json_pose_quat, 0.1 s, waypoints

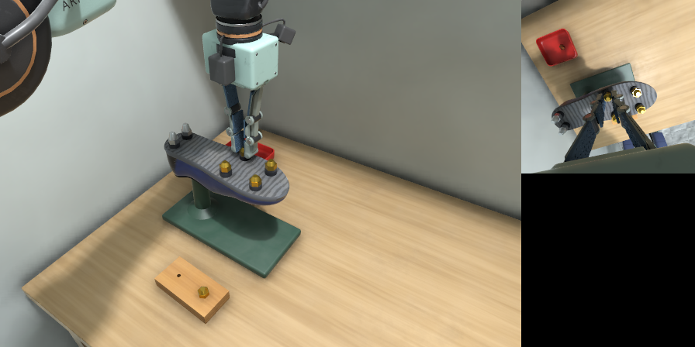R 650 230 208, 0 0 -100, 16 -99 0, 16. Base. Camera 322 -182 580, 51 57 -64, 74 -67 -1
{"arm": {"position": [0.650, 0.230, 0.208], "rotation": [0.000, 0.997, 0.080, -0.002], "gripper": 0.016}, "base": [0.000, 0.000, 0.000]}

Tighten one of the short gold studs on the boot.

{"arm": {"rotation": [-0.002, 0.996, 0.091, -0.002], "gripper": 0.000}}
